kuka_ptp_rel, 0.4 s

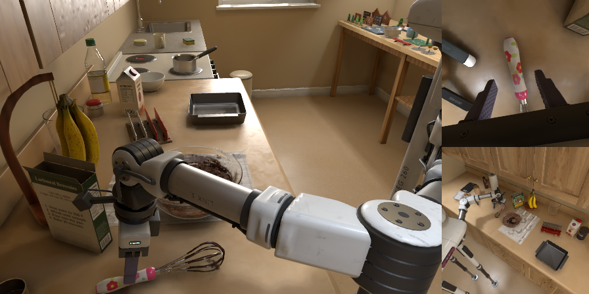R joints -22 100 91 82 89 82 -49, 841 -200 66, 21 -4 -98, -19 -98 0, 58. Torso joints 638. Base. Camera 866 244 559, -38 -77 -51, -89 45 -1

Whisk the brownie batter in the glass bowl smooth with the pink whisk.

PTP_REL {A1 0.75, A2 -3.71, A3 1.85, A4 -0.84, A5 3.41, A6 -2.27, A7 -0.17}
